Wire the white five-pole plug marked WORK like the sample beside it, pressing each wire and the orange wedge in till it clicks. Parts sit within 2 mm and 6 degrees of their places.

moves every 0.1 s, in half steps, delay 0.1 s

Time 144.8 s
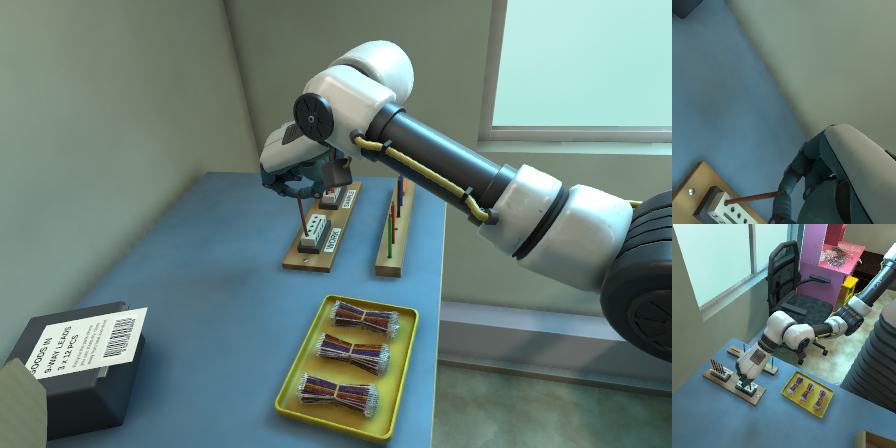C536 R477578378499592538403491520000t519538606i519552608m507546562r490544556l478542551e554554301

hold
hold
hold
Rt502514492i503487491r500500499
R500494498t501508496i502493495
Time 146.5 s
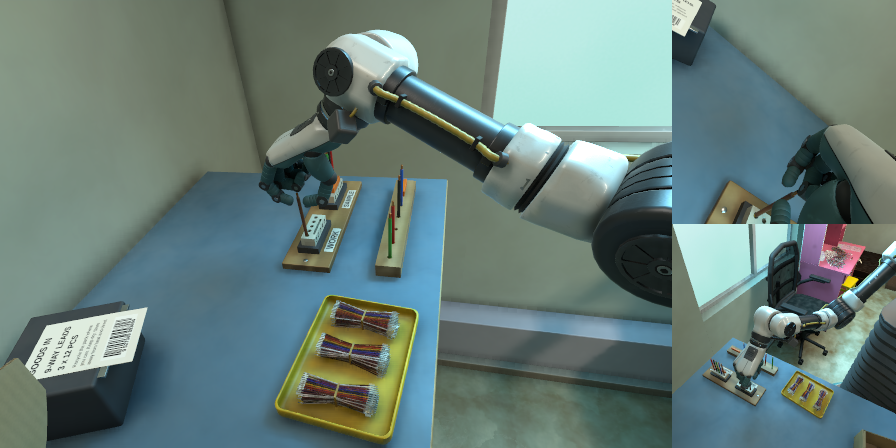C536 R478582374493600502403492525005t518533606i518561608m507544574r490540565l478539558e557550311

R502516498
R502520498l500500501
R503522495
R501516496
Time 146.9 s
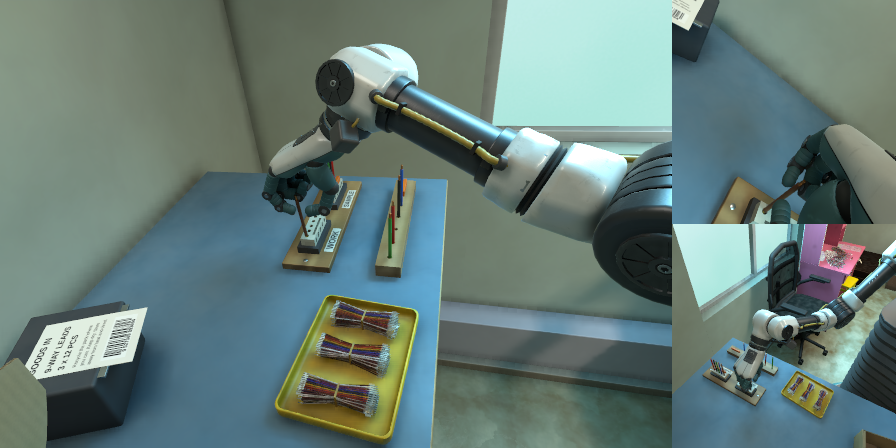C536 R478586374493600502403492525005t518533606i518561608m507544574r490541566l478539559e557551310

R501508496
hold
hold
R499486496
R499472494
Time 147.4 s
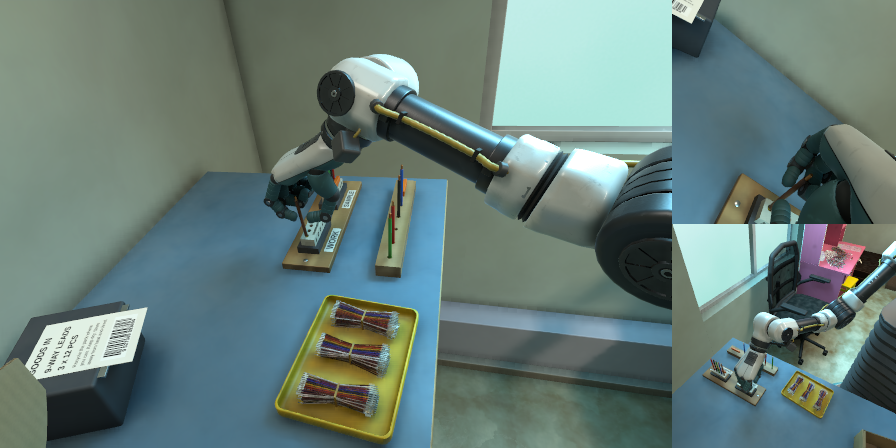C536 R478587374493600502403492525005t518533606i518561608m507544574r490541566l478539559e557551310

R497458494
R499452492
R497454492
R497462492
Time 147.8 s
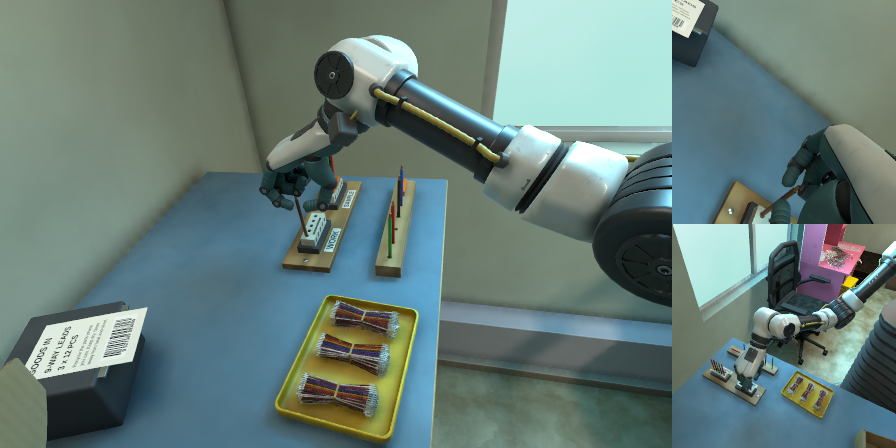C536 R477580373493600502403492525005t518533606i518561608m507544574r490541566l478539559e556550311

R499478496
hold
R502496498
hold
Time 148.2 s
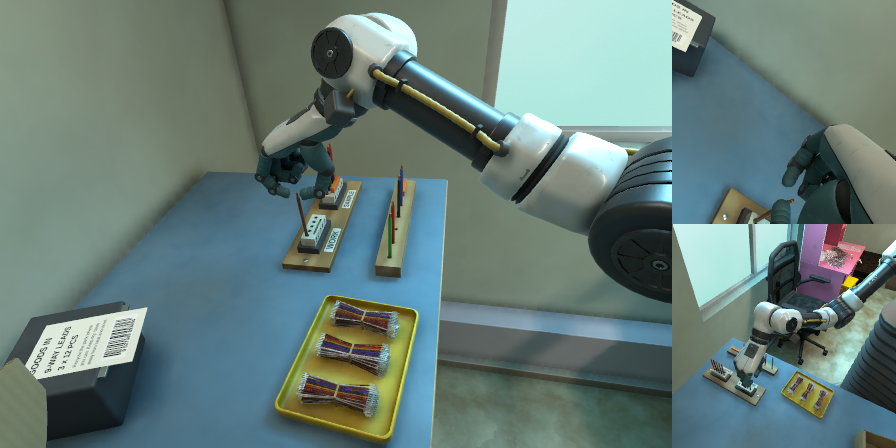C536 R477577373493600502403492525005t518533606i518561608m507544574r490541566l478539559e556550311

hold
R496512501
R495526505
R496526503
R498516500
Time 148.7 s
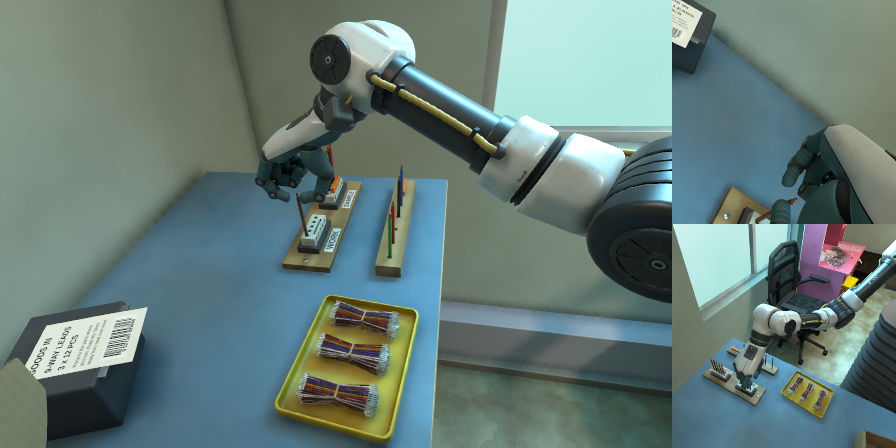C536 R476580374493600502403493525005t518533606i518561608m507544574r490541566l478539559e555550311

R502510498
R504508497
R506512497
R506518497500500500500m499500502
